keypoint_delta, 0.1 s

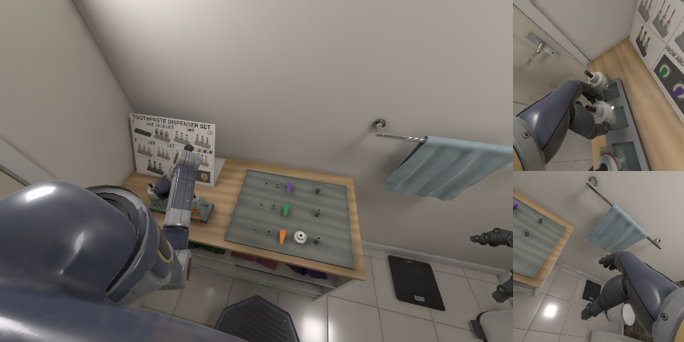R 490 436 105, 0 100 0, 36 0 93, 96, tips 15 -12 123, 21 106 124, 4 106 125, -13 107 122, -28 104 102. L -331 646 421, 0 100 0, 100 0 0, 46, tips 16 -17 124, 24 -78 125, 6 -78 125, -10 -40 66, -21 -39 59. Base. Head 26 50. Camera 771, 0 77 64, 100 0 0

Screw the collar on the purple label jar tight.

R500500500t500500500 L500500500479500490521500509t501482497i499509499m500509498r500500498l501500498 B500500500
